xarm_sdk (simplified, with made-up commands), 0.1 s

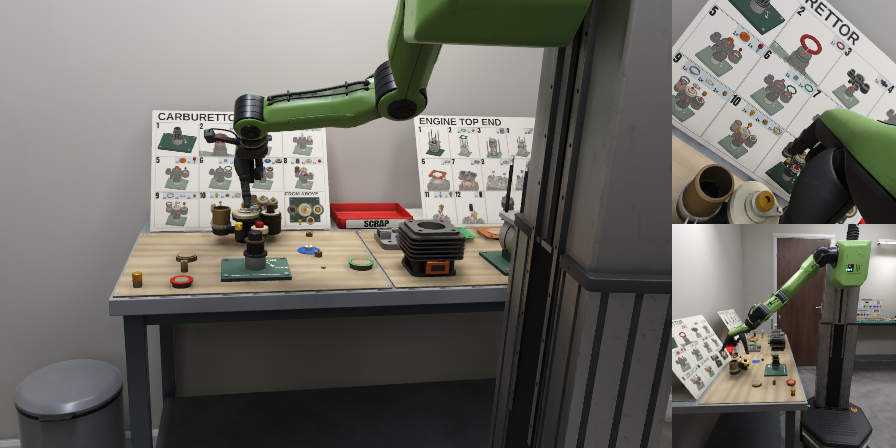R 386 -585 110, -2 -14 -99, 15 -98 14, 71, tips 15 -12 123, 16 105 124, 6 44 75, -10 40 66. Base. Camera 220 719 414, -2 -96 -27, -100 1 4
arm.set_servo_cartesian([385.6, -585.1, 110.0, 172.0, 2.4, 8.2])
arm.set_gripper_position(632)
arm.move_thumb(14.8, -11.9, 123.1)
arm.move_index(15.6, 105.3, 123.9)
arm.move_middle(6.2, 43.7, 75.3)
arm.move_ring(-9.7, 40.2, 66.1)
base.move(0.0, 0.0, 0.0)

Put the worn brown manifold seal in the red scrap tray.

arm.set_servo_cartesian([385.1, -583.1, 109.8, 172.0, 2.4, 8.7])
arm.set_gripper_position(603)
arm.move_thumb(14.8, -8.9, 124.1)
arm.move_index(14.6, 101.3, 124.9)
arm.move_middle(6.2, 43.7, 74.3)
arm.move_ring(-9.7, 40.2, 66.0)
